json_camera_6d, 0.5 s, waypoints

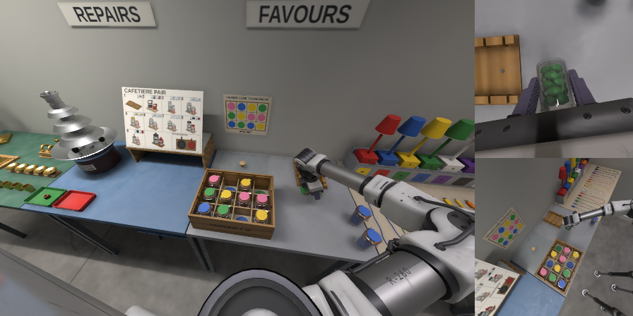R 347 152 707, 44 66 61, 2 67 -74, 46. Base. Camera 1414, 0 -74 -67
{"arm": {"position": [0.347, 0.152, 0.707], "rotation": [0.897, -0.338, -0.285, 0.019, 0.674, -0.738], "gripper": 0.046}, "base": [0.000, 0.000, 0.000]}

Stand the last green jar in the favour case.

{"arm": {"position": [0.339, 0.149, 0.702], "rotation": [0.998, -0.058, -0.030, 0.017, 0.673, -0.740], "gripper": 0.036}, "base": [-0.001, 0.000, 0.000]}
